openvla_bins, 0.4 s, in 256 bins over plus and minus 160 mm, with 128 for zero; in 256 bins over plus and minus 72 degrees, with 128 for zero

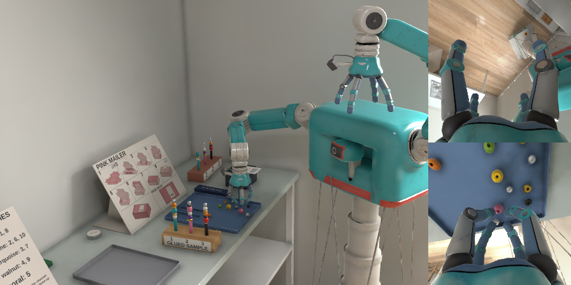R 108 237 1944, 5 95 31, 100 -6 3, 24, tips 0 -19 123, 18 0 123, 0 19 123, -18 0 123. L 390 -101 1263, 3 95 31, -75 -18 64, 126, tips 0 73 123, 73 0 123, 0 -73 123, -73 0 123. Base. Camera 1713, -4 -95 -31

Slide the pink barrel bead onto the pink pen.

129 151 135 128 128 128 46 128 130 128 127 128 128 128 126 128 130 128 128 128 128 128 128 128 128 255 128 128 128 128 128 128 128 128 128 128 128 128 128 128 128
